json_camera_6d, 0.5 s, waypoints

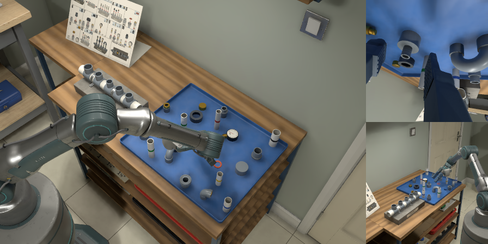R 50 78 1384, -15 2 99, -98 14 -16, 62. Base. Camera 1209, 1 -63 -78
{"arm": {"position": [0.050, 0.078, 1.384], "rotation": [0.146, 0.989, 0.001, -0.977, 0.145, -0.155], "gripper": 0.062}, "base": [0.000, 0.000, 0.000]}

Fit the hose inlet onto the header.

{"arm": {"position": [0.057, 0.071, 1.414], "rotation": [0.169, 0.985, 0.035, -0.974, 0.173, -0.149], "gripper": 0.062}, "base": [0.000, 0.000, 0.000]}
